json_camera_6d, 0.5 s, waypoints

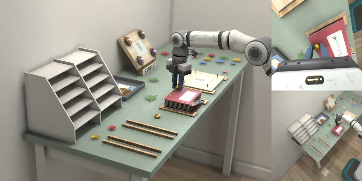R 187 -16 1991, -3 92 39, 65 32 -69, 24. Base. Camera 823, 3 -92 -39
{"arm": {"position": [0.187, -0.016, 1.991], "rotation": [0.756, -0.236, 0.610, 0.654, 0.316, -0.688], "gripper": 0.024}, "base": [0.000, 0.000, 0.000]}

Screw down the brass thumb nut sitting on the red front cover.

{"arm": {"position": [0.187, -0.017, 1.991], "rotation": [0.879, 0.218, -0.424, -0.476, 0.332, -0.814], "gripper": 0.000}, "base": [0.000, 0.000, 0.000]}
